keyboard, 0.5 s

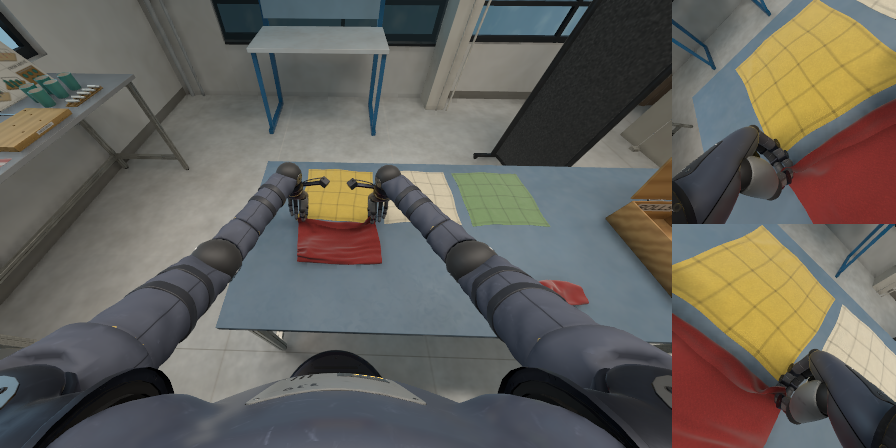R 133 663 494, -1 91 -42, 1 42 91, 0, tips 16 42 123, 21 55 125, 4 55 125, -12 51 122, -28 52 109. L -120 663 504, -1 91 -42, -2 -42 -91, 0, tips 16 -43 122, 21 -56 125, 4 -55 124, -13 -52 122, -28 -54 109. Base. Head 0 54. Camera 715, 0 81 58, 100 0 0

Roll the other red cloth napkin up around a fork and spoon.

R> f3 w2 L> a1 f3 w3
